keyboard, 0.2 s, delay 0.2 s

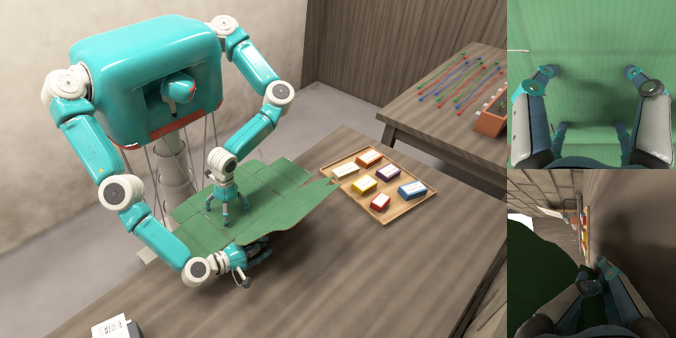R 18 843 589, 86 16 49, -44 71 55, 0, tips 0 21 110, 18 0 130, 0 25 131, -18 0 131. L -102 882 770, 0 100 0, 2 0 100, 112, tips 0 62 124, 64 0 123, 0 -63 123, -63 0 123. Base. Camera 1676, -1 67 74, 100 2 0

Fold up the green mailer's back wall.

R> a33 f4 s16 k5 q4 j1 middle 0 3 1 L> d31 r4 w6 q4 x47 thumb 0 -20 1 index -28 0 -2 middle 0 31 -1 ring 29 0 -2
